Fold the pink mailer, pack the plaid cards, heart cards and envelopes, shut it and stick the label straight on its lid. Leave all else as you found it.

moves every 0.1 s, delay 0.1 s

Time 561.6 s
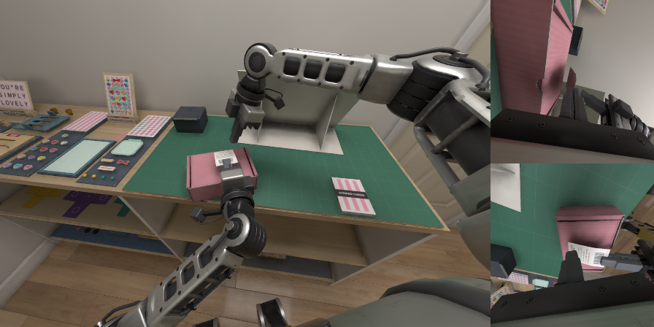C545 R492573349468595499540512409000e575524319 L489578332475514596496401513000e448600242 E486545

hold
hold
R494506498500500498500 L500504501500501500500
R487511497501500495500 L500508501
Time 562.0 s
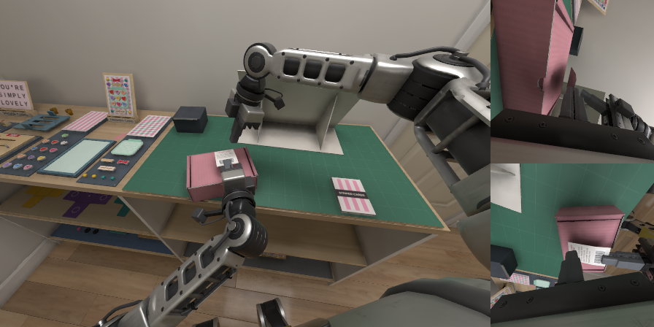C545 R492573349468595499540512409000e574524319 L489578332475514596496401513000e447600242 E486545

R484514496501500493500 L499510500500501500500
R485514496501500494500 L500509500500501500500
R490517497501500496500 L500509500
R495519499 L500509500
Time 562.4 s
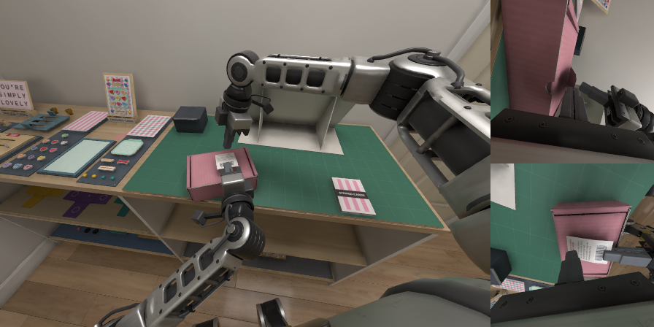C545 R485579347477597500541510409000e565525321 L489582332477514596497401513000e446601241 E486545

R499517500
R500514500
R500512500
R500512500 L500500500
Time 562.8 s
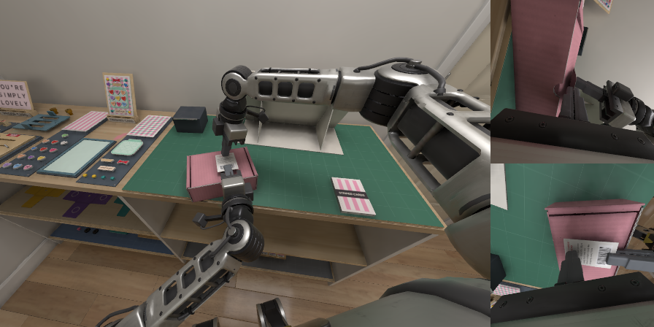C545 R485586347478597501541510409000e564528321 L488584332477514596497401513000e446601240 E486545

R500508500
L500500500500500500513
L500498500
L501497499
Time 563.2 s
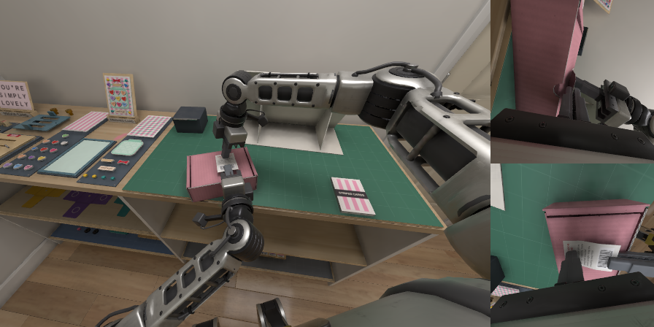C544 R485587347477597501541511409000e564528321 L488584333477514596497401513013e446601240 E486545

L502497493
L503498486e498501495
L503500484e494500498
L502499484500500500506e494501497
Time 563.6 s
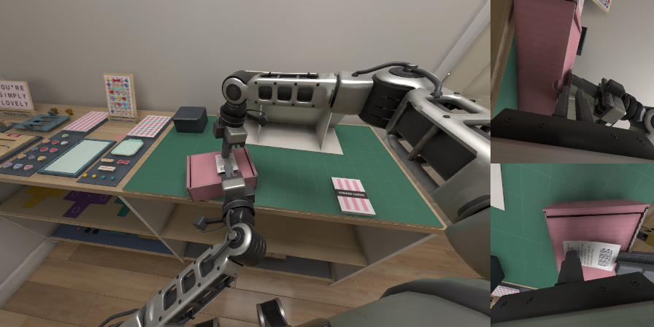C544 R485587347477597501541511409000e564528321 L489583328477514596497401514013e445601239 E486545

L494497482e491502491
R500506499 L484495481500500500504e484502487
R501500497 L475495486
R502494493 L471496492500500500504
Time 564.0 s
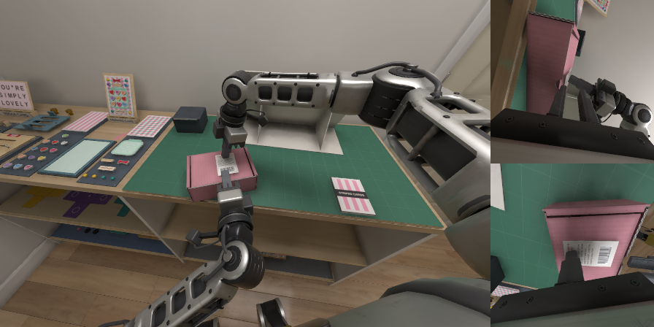C545 R485587347477597501541511409000e565528321 L484581320477514596497401513023e439602234 E486545

R503493487 L470496495
R503495485e506493499 L470495497500500500503
R503506490 L470495499
R501513497 L469495501500500500503e472492496
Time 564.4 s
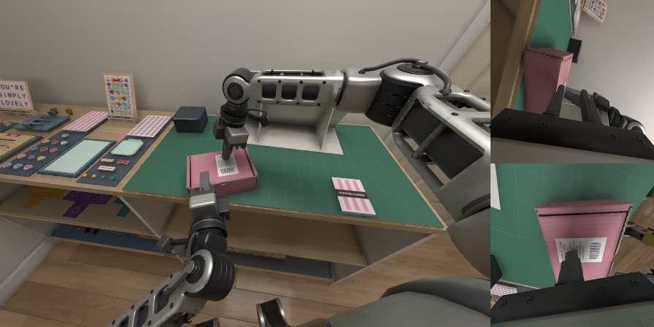C545 R486586342478597501541511409000e567526321 L471579318477514596497401514030e428600230 E486545

R500511500 L469495502e471490496
R500505499 L469494504500500500504e473489496
R501499497 L470494506e475489496
R501493493 L470494506500499500503e475488497
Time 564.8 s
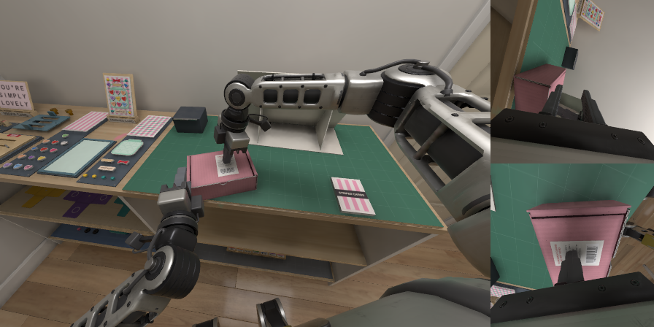C544 R486587342477597502541511409000e568527321 L460577319478514596497401514037e416596228 E486545

R503492488 L471493506
R504496486 L473493506
R503506490 L483496504
R500513496
